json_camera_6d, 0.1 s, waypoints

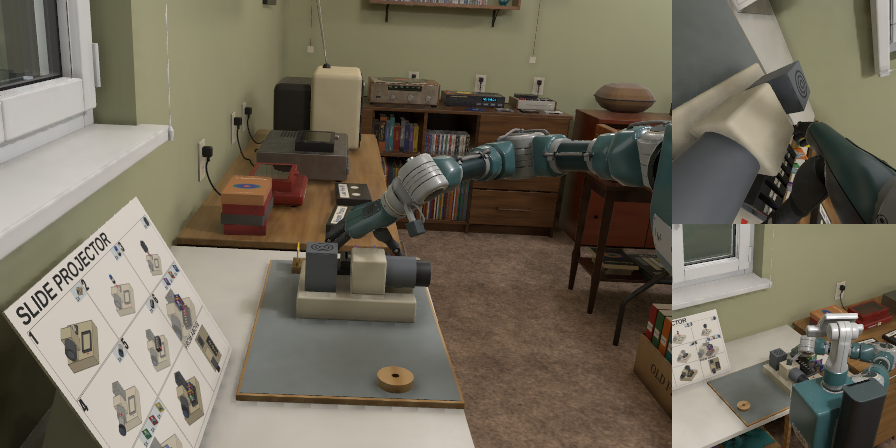R 55 65 1336, 1 70 71, -100 0 1, 96, tips 15 -25 116, 21 115 119, 4 115 121, -13 111 119, -27 107 101. Camera 555, 4 -95 -31
{"arm": {"position": [0.055, 0.065, 1.336], "rotation": [-0.012, 0.711, -0.703, -1.000, -0.004, 0.012], "gripper": 0.096, "thumb": [0.015, -0.025, 0.116], "index": [0.021, 0.115, 0.119], "middle": [0.004, 0.115, 0.121], "ring": [-0.013, 0.111, 0.119], "little": [-0.027, 0.107, 0.101]}}

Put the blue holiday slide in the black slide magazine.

{"arm": {"position": [0.056, 0.051, 1.331], "rotation": [-0.010, 0.680, -0.733, -1.000, -0.017, -0.002], "gripper": 0.096, "thumb": [0.017, -0.022, 0.118], "index": [0.021, 0.117, 0.117], "middle": [0.004, 0.117, 0.120], "ring": [-0.012, 0.117, 0.116], "little": [-0.028, 0.111, 0.097]}}
